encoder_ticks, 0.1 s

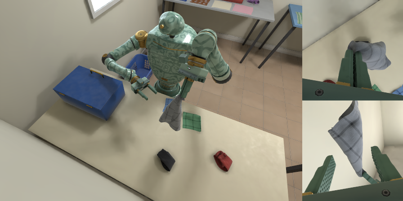R joints 85 37 -72 114 -135 16 25, 551 44 305, 41 91 0, -91 41 -1, 60. L joints 123 27 -52 74 122 -144 48, 622 224 502, 63 -2 -78, -56 -71 -43, 2. Torso joints 229. Base. Camera 990 243 960, -51 -23 -83, -42 91 1
3012,2471,1230,3340,513,2229,2333,60,3446,2359,1459,2885,3431,415,2592,2,229,0,0,2048

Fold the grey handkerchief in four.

3014,2472,1232,3342,512,2233,2334,60,3467,2356,1431,2857,3459,415,2481,0,228,0,0,2048
